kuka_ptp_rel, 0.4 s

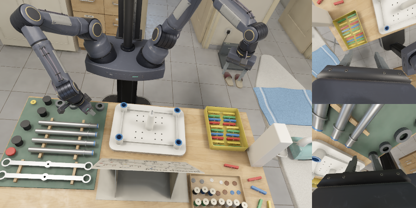R joints 25 48 31 101 -33 55 71, 423 -154 106, -23 27 -93, -71 -70 -2, 43. L joints 11 7 -24 79 -13 83 -61, 358 500 381, 0 0 -100, -44 -90 0, 66. Torso joints 580. Base. Camera 1086 65 1061, -61 10 -79, 0 99 13

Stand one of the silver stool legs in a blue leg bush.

R: PTP_REL {A1 11.98, A2 3.16, A3 1.00, A4 -6.78, A5 14.09, A6 -0.87, A7 0.65}
